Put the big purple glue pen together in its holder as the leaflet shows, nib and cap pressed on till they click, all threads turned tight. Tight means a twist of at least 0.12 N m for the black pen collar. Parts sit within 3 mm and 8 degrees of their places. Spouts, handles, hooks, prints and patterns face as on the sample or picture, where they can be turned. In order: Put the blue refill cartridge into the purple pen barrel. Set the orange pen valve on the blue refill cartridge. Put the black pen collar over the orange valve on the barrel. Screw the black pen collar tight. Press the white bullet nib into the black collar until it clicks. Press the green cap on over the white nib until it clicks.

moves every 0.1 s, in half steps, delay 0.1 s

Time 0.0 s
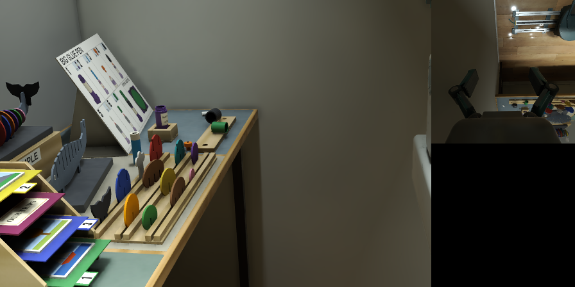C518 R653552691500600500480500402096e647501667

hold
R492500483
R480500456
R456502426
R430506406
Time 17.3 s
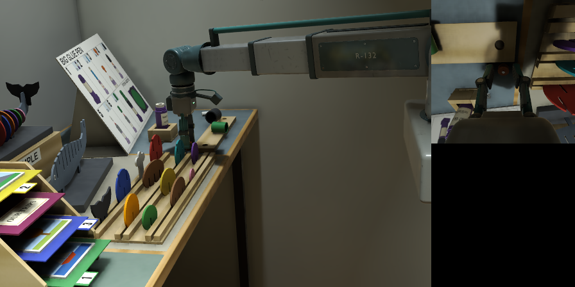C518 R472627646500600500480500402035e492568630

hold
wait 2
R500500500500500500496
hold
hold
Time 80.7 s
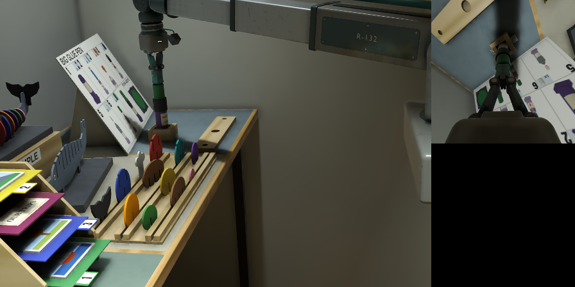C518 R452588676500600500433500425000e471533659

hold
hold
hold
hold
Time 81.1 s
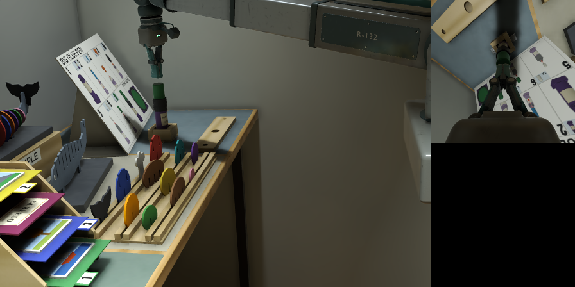C518 R452584676500600500433500425000e471530660

R522494505500500500540
R548490510500500500540
R583486519500500500540
R606486523500500500540
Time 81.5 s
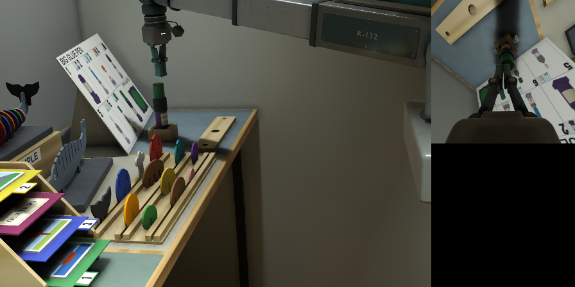C518 R457583677500600500433500425005e473529660

R613490526500500500540
R606494523500500500536
R588496519
R568498515
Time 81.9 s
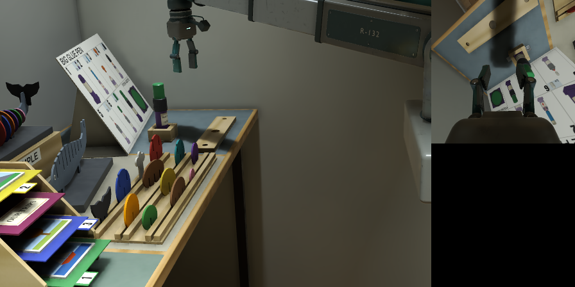C518 R475581681500600500433500425058e490528663

R542500510
hold
hold
R500500500
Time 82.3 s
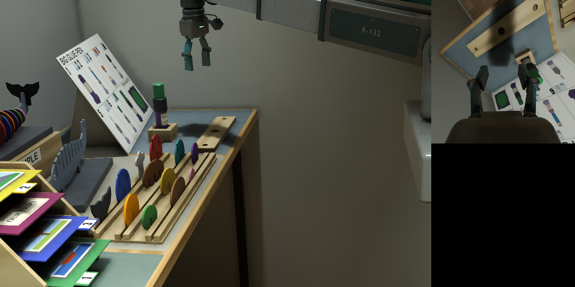C518 R482581683500600500433500425060e498528664

hold
hold
hold
hold
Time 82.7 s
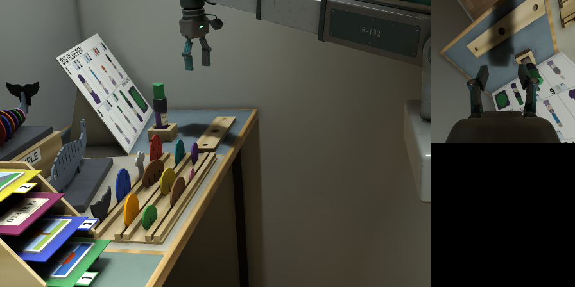C518 R482581683500600500433500425060e498528664

hold
hold
hold
hold
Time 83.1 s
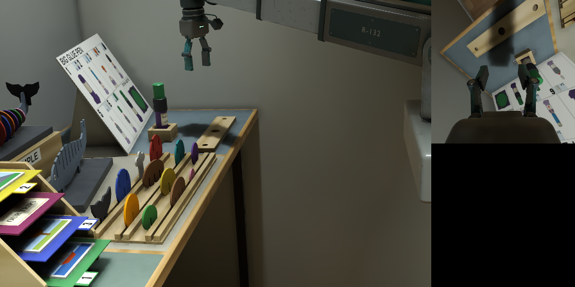C518 R482581683500600500433500425060e498528664

done
